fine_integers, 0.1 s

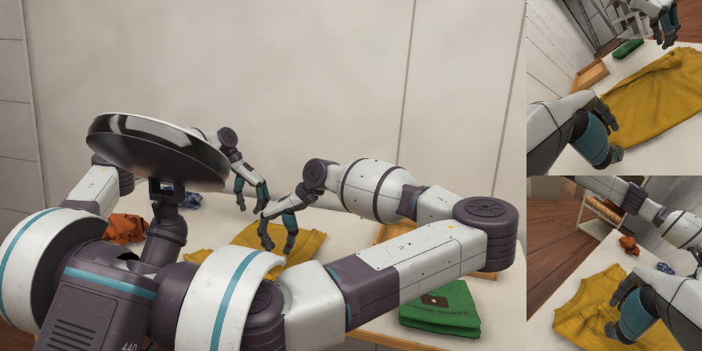R 661 -37 900, 0 -1 -100, 4 100 -1, 31, tips 21 31 153, 29 83 155, 6 83 154. L 949 183 880, 0 0 -100, -6 100 0, 30, tips 21 -33 153, 30 -83 154, 6 -83 154. Base. Camera -482 -473 1487, 88 37 -30, 40 -92 3
66097,-3705,90000,615,31394,-228,3099,2146,3148,15349,2947,8281,15474,629,8292,15450,94904,18322,88007,924,-31383,-26,2971,2141,-3295,15289,2985,-8276,15427,585,-8336,15419,0,0,0

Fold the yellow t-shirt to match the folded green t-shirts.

66105,-597,90300,609,31370,-170,2520,2146,3348,15349,2947,8181,15474,629,8192,15450,95027,18125,87907,789,-31474,-26,2962,2153,-3257,15297,2983,-8336,15437,587,-8370,15419,16,0,-1
